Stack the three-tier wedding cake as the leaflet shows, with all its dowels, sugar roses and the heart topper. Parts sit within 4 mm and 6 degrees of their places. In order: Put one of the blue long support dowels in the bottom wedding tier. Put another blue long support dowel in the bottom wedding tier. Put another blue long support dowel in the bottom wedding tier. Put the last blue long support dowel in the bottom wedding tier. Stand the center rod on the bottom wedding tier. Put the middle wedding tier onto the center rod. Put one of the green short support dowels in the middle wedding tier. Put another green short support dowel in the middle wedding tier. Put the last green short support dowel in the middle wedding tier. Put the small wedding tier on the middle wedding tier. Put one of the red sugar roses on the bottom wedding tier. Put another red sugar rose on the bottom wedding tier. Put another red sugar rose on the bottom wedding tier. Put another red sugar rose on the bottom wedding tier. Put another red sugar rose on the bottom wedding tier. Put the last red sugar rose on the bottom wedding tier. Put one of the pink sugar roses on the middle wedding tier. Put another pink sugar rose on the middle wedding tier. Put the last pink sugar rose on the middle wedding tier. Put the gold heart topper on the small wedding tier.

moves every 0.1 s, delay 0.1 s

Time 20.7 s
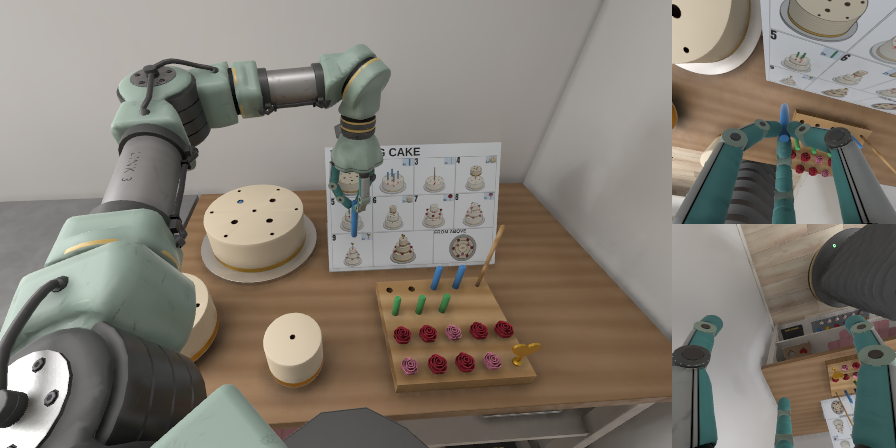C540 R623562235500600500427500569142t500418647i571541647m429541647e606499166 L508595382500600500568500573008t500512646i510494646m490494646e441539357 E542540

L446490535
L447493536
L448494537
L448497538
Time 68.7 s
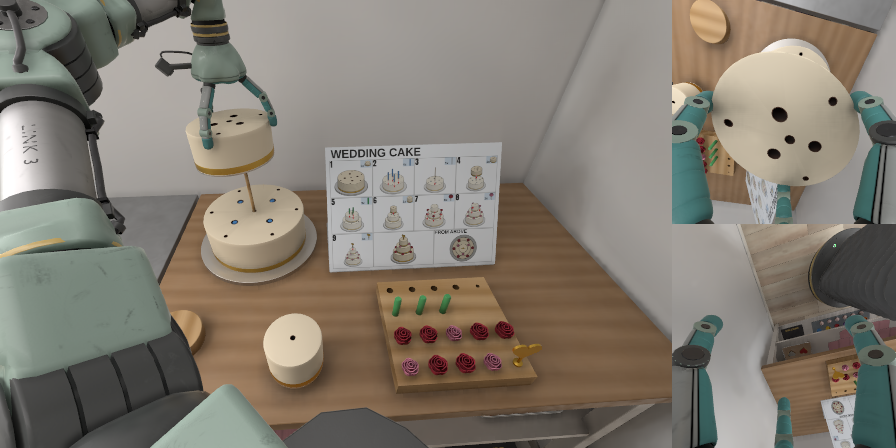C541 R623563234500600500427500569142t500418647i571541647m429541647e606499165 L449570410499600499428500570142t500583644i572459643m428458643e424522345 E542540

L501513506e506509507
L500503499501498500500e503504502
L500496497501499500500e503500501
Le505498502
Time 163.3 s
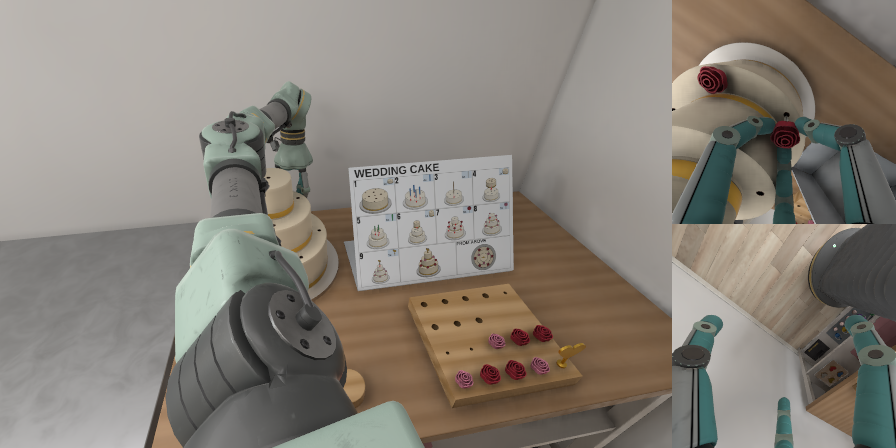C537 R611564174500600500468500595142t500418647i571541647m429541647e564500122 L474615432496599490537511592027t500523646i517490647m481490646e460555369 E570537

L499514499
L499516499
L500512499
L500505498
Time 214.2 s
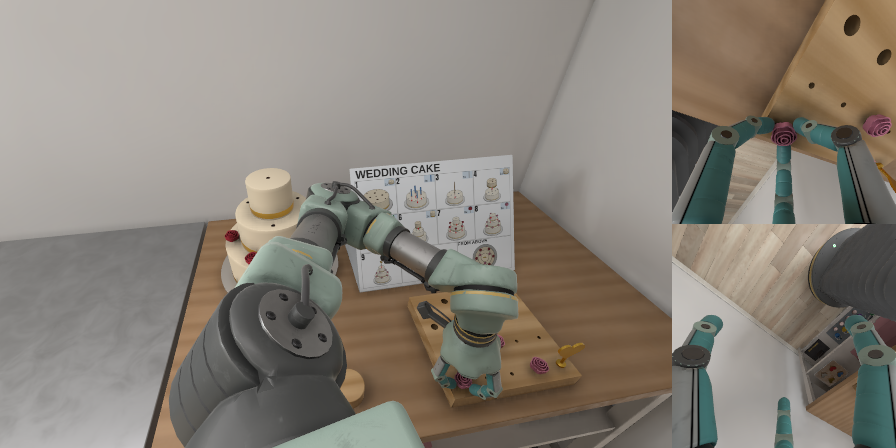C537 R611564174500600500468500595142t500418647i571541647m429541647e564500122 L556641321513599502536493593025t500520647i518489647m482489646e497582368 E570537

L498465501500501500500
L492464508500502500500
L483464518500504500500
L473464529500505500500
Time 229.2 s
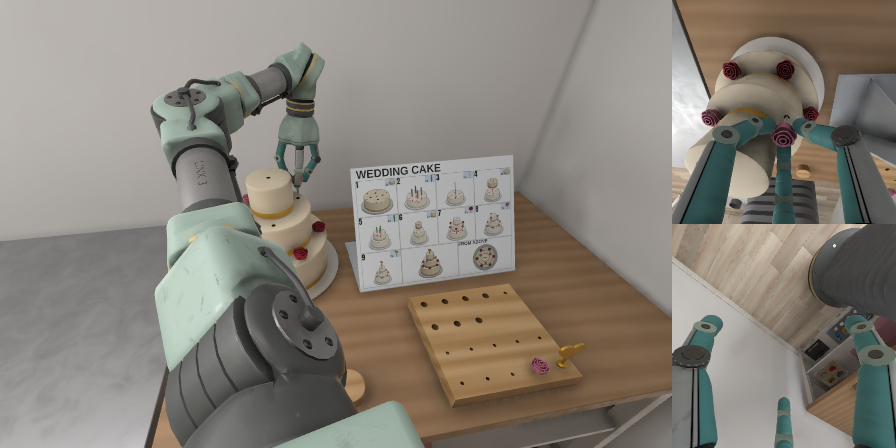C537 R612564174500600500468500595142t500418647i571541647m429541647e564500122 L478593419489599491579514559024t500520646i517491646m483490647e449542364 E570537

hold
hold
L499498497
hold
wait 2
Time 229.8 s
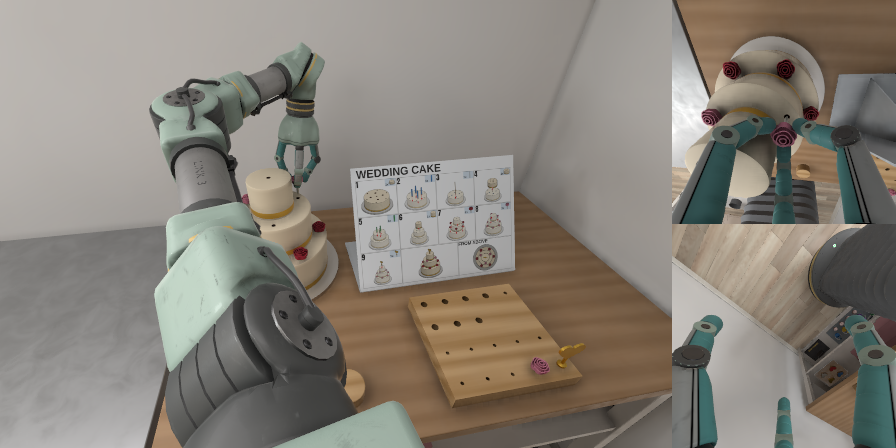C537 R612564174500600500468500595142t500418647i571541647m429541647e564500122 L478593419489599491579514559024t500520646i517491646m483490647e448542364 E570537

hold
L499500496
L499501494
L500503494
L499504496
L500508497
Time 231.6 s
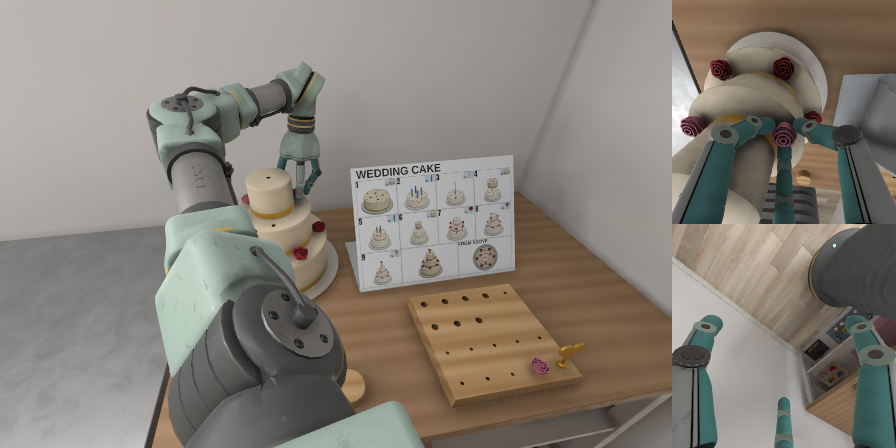C537 R612564174500600500468500595142t500418647i571541647m429541647e564500122 L478601417489599491579514559027t500522647i519490646m481490646e446544363 E570537

L503477500t500504500i503498500m497498500
L508470498500499499500t500509500i508495500m493496500
L515468494500497499500m494496500e509497503
L525470482500495498500
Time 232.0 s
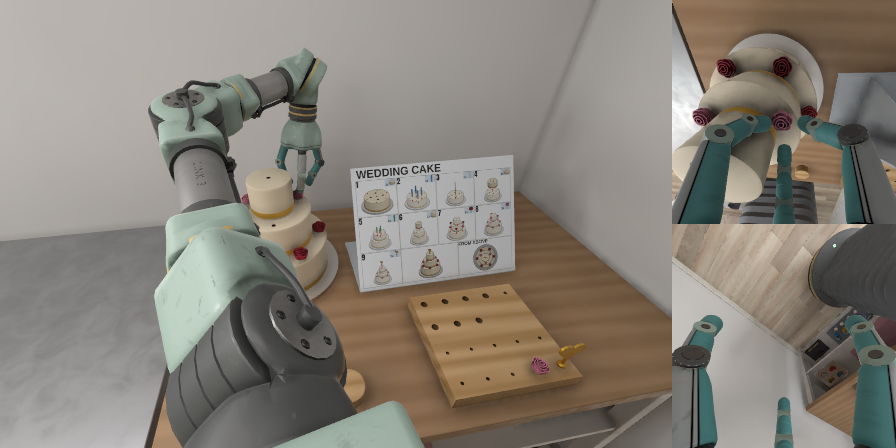C537 R612564174500600500468500595142t500418647i571541647m429541647e564500122 L480594418489599491579514560039t500528647i524487646m476487646e448542364 E570537

L534474470501494498500
L540482459501494497500
L543489453501493497500
L544498450500493497500
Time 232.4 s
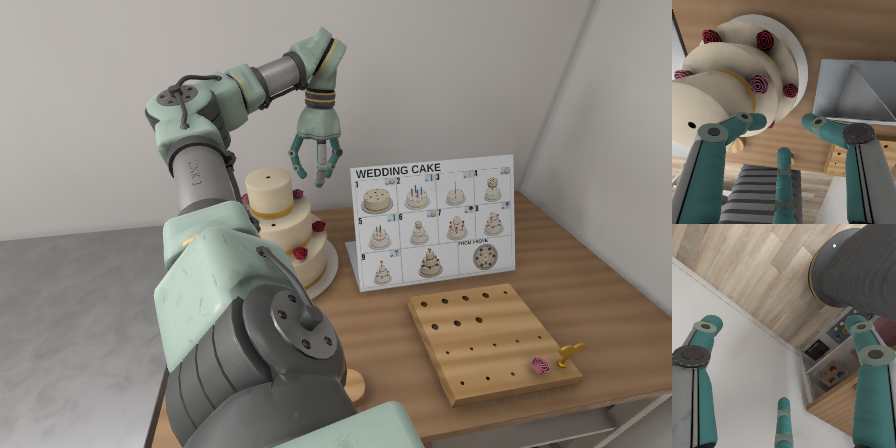C537 R612564174500600500468500595142t500418647i571541647m429541647e564500122 L494586405493599492574510566046t500531646i527484646m473485646e447541363 E570537

L545504450500493497500e503517504
L545510451500493497500e509519507
L546514452500493496500e512519508
L546517454500493496500e516517509
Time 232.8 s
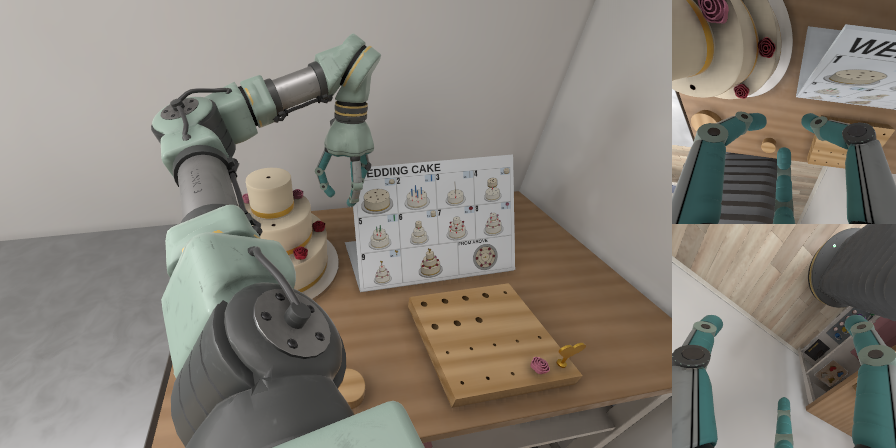C537 R611564174500600500468500595142t500418647i571541647m429541647e564500122 L510589388497600492569508572046t500531646i527484646m473485646e449547365 E570537

L546519455501493496500e521518511
L546521456501492497500
L547522457501492497500
L547523458500493497500
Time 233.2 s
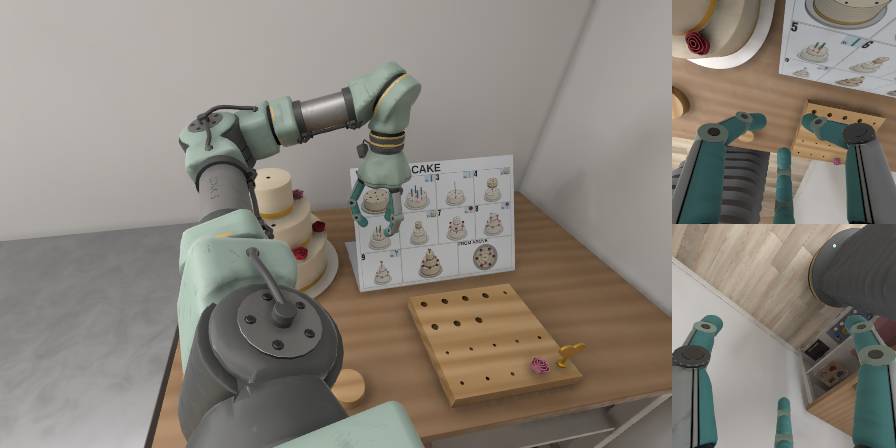C537 R611564174500600500468500595142t500418647i571541647m429541647e564500122 L525596374501600494563504577046t500531646i527484646m473485646e455552368 E570537

L548524460501493497500
L548525461501493497500
L549525462501493497500
L549525462501493497500
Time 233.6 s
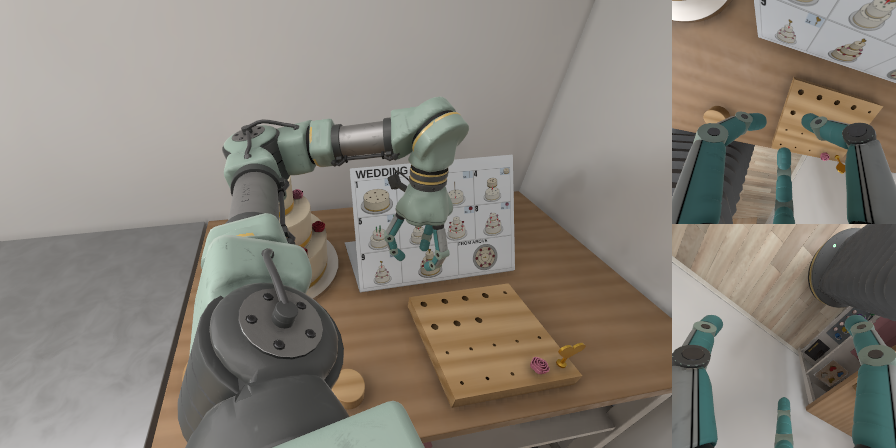C537 R611564174500600500468500595142t500418647i571541647m429541647e564500122 L541605360504600495557502582046t500531646i527484646m473485646e468558371 E570537

L549525463501493497500
L550525463501493497500
L551524464502494497500
L552524465502494497500
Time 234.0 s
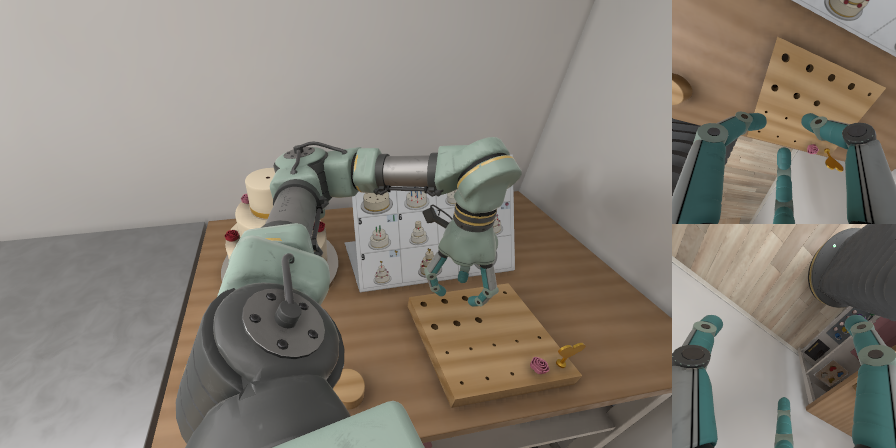C537 R611564174500600500468500595142t500418647i571541647m429541647e564500122 L559614347508600497550499587046t500531646i527484646m473485646e486567372 E570537

L552523466502494497500
L553522466501494497500
L552521467501494497500
L549520470502494497500
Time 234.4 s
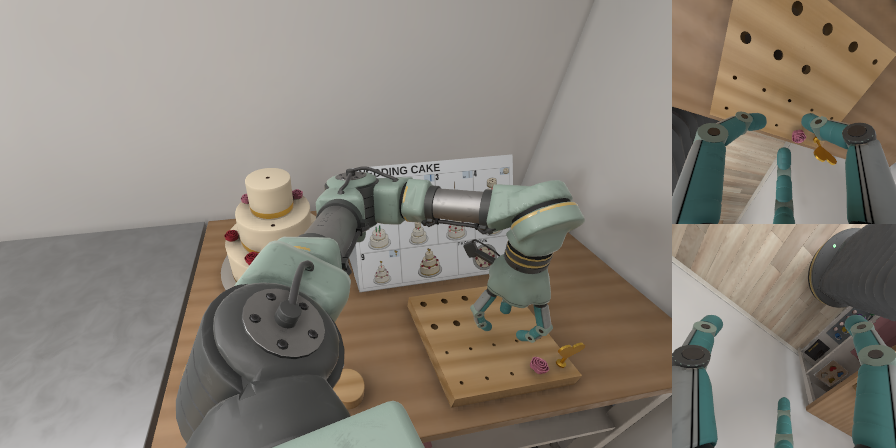C537 R611564174500600500468500595142t500418647i571541647m429541647e563500122 L578623335511599499543496590046t500531646i527484646m473485646e507576368 E570537

L542519474502495498500
L529519482501496498500e530510484
L516518490e516508490
L505513497
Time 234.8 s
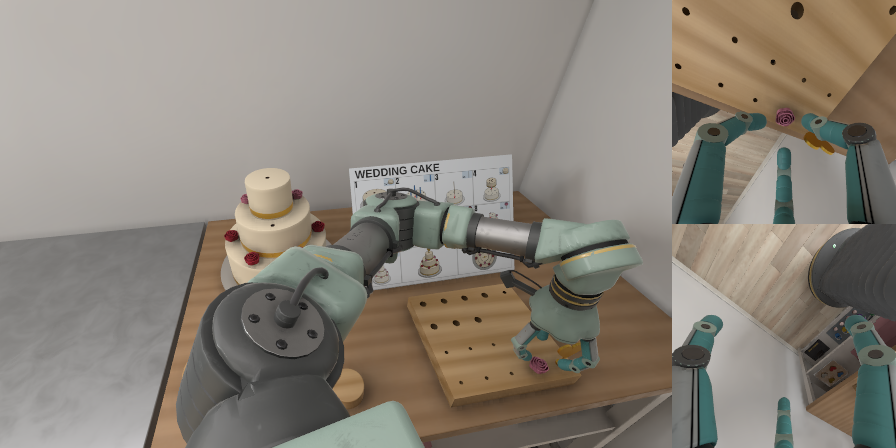C537 R611564174500600500468500595142t500418647i571541647m429541647e563500122 L591630326513599502538494592046t500531646i527484646m473485646e522582360 E570537

hold
L499501500
hold
hold
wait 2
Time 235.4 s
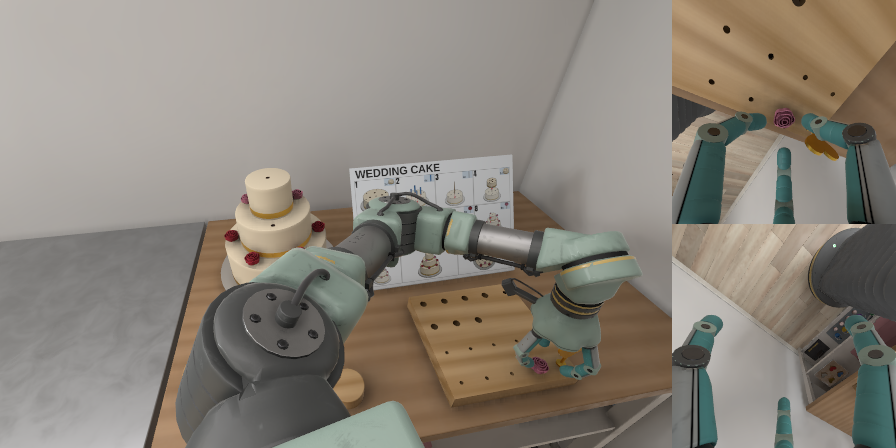C537 R611564174500600500468500595142t500418647i571541647m429541647e563500122 L592633326514599501537494593046t500531646i527484646m473485646e523584359 E570537

L499499501
hold
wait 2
L499506501501499500500t500496500i497502500m503502500
L499514502t500495500i496502500m504502500
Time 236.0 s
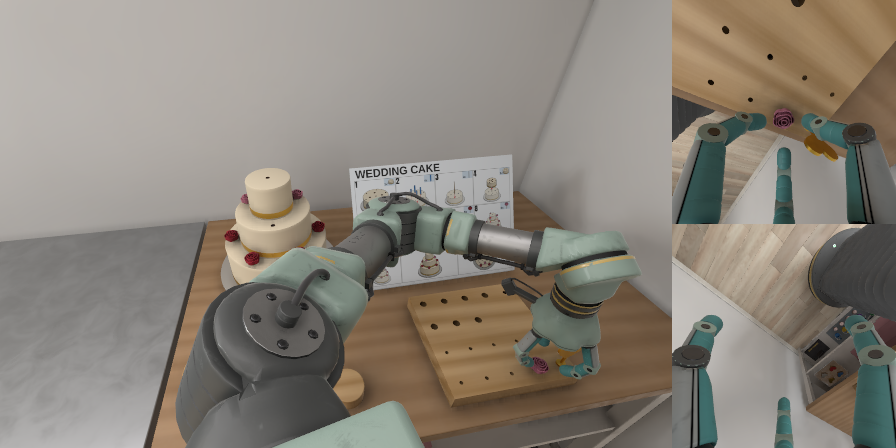C537 R611564174500600500468500595142t500418647i571541647m429541647e563500122 L592633326514599501537494593046t500531646i527484646m473485646e523584359 E570537

L499521501
L499521501t500495500i496502500m504502500
L499514500t500495500i496502500m504502500
Lt500495500i496502500m504502500
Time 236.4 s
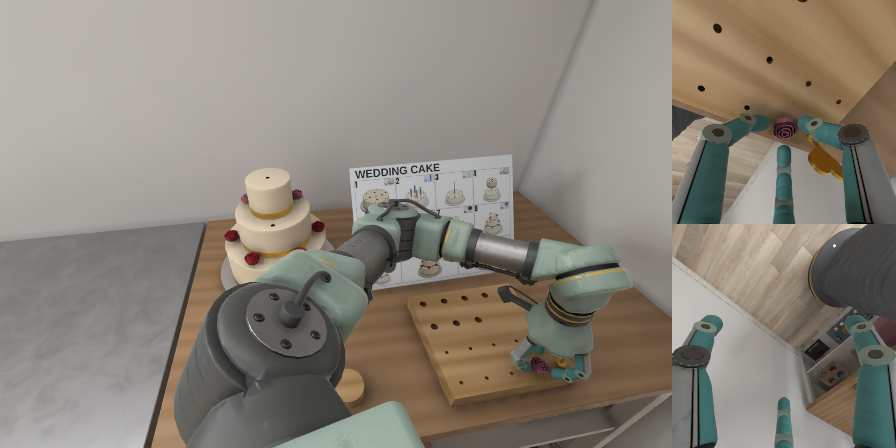C537 R611564174500600500468500595142t500418647i571541647m429541647e563500122 L592639327513599502536493593037t500526646i523487646m477487646e523587358 E570537

Lt500495500i496502500m504502500
Lt500495500i496502500m504502500
Lt500498500i496502500m504502500
L499497500t500501500i496502500m499500500
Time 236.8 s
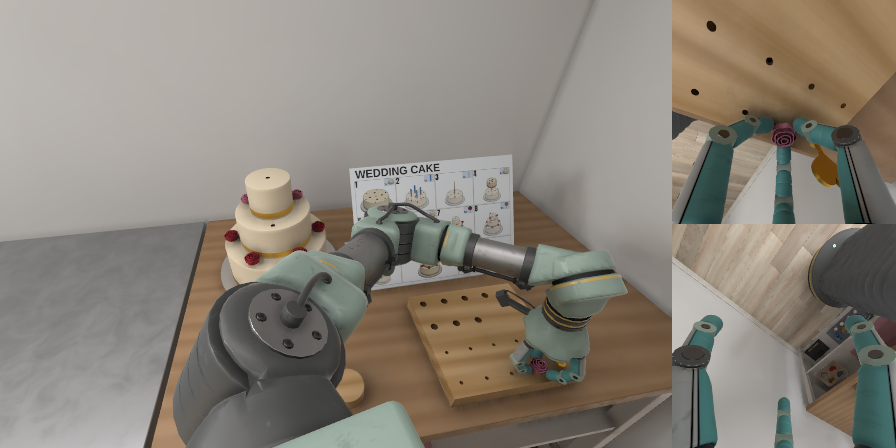C537 R611564174500600500468500595142t500418647i571541647m429541647e563500122 L593641327514599502536493593027t500520647i519489646m481489647e522588358 E570537

L499488500t500497499i498502499m503502499
L499477500t500493497i494504497m507505496
L498468500t500492497m509505496
L495466501500498500500i494504497
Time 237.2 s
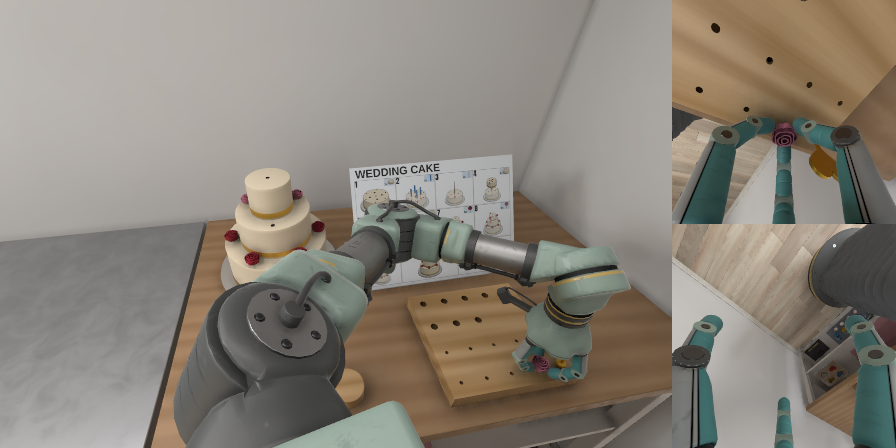C537 R611564174500600500468500595142t500418647i571541647m429541647e563500122 L592638327513599502536493593025t500520647i517490647m481489647e523586359 E570537

L485468506500493500500
L473471512500488500500i493503497m507505497
L458474518500484500500
L449474523500481500500
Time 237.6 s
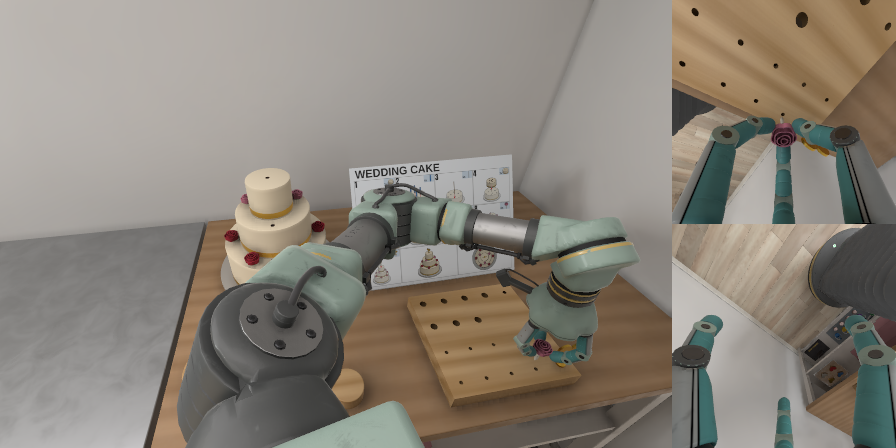C537 R611564174500600500468500595142t500418647i571541647m429541647e563500122 L588627329513599503530493595024t500519646i517490646m482489646e520580362 E570537

L443476525500480500500
L442477526500479500500
L441479525499479500500t500493497i492505496m509506496
L442479525499479500500t500492496i490505495m510507495
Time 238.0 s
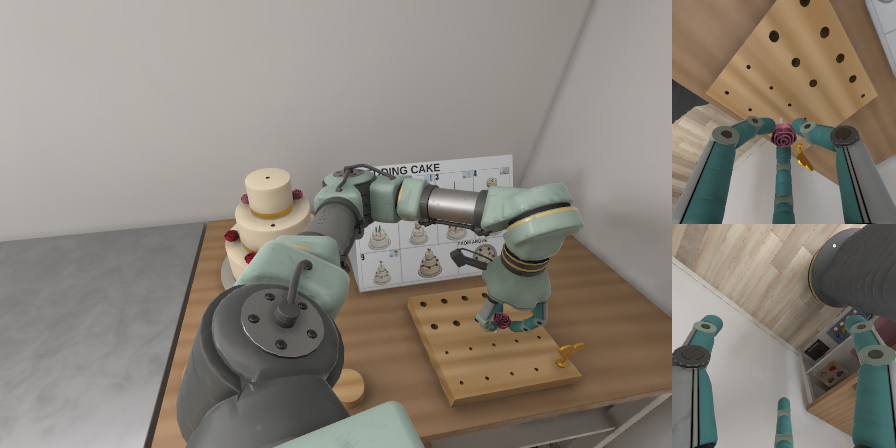C537 R611564174500600500468500595142t500418647i571541647m429541647e563500122 L570618337513599507507493599024t500519646i517490646m482489646e504574369 E570537

L442479525500479501500
L442479525500480501500t500494498i493503497m507506497
L441480525500480501500
L441480526500480500500
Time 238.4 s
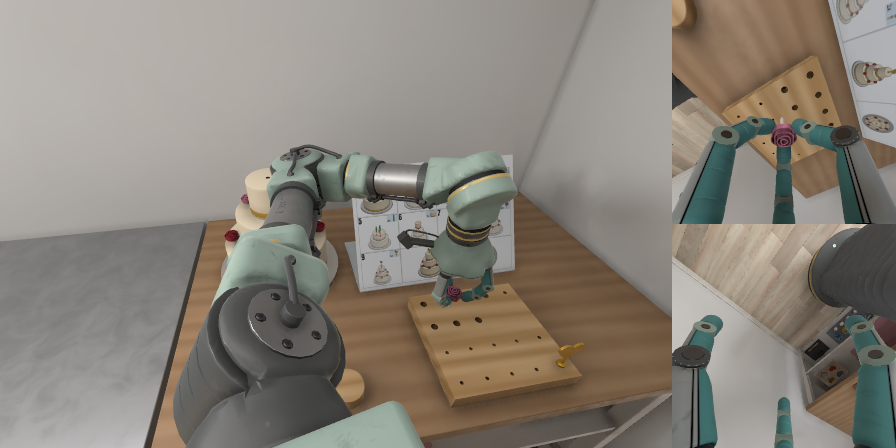C537 R611564174500600500468500595142t500418647i571541647m429541647e564500122 L548610348511599509478493597024t500519646i517490646m482489646e476564372 E570537

L441480526500479500500i494504497m508505497
L441480526500480500500
L441481525500480501500
L441481525500480501500
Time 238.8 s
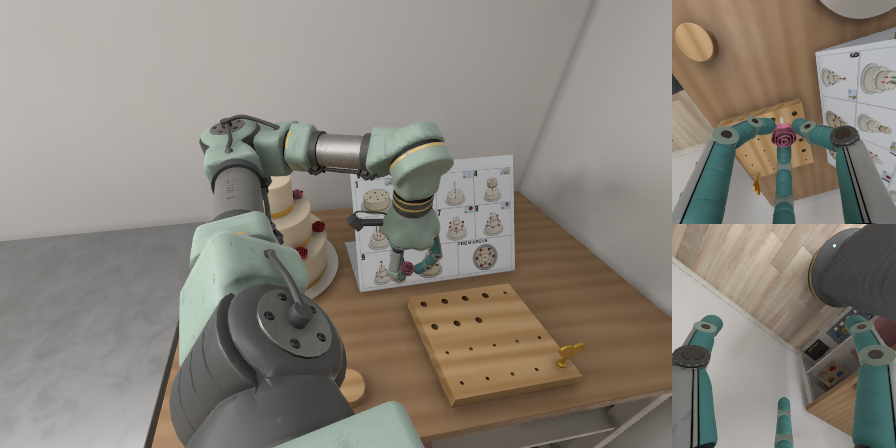C537 R611564174500600500468500595142t500418647i571541647m429541647e564500122 L530605357508599511458493590024t500519647i517490646m482489647e457552369 E570537

L441481526500480500500e445469466
L441482526500480500500e448473463
L441483526500480500500e452478462
L441483526500480501500e459481463
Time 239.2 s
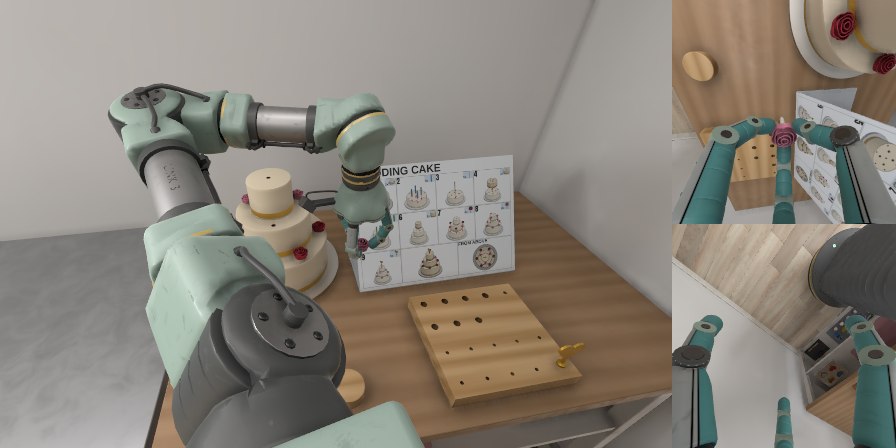C537 R612564174500600500468500595142t500418647i571541647m429541647e564500122 L510599367505599513437493577024t500519647i517490646m482489647e436539357 E570537

L441483526500481501500
L441484526500481501500
L441485527501481500500
L442487526501481500500
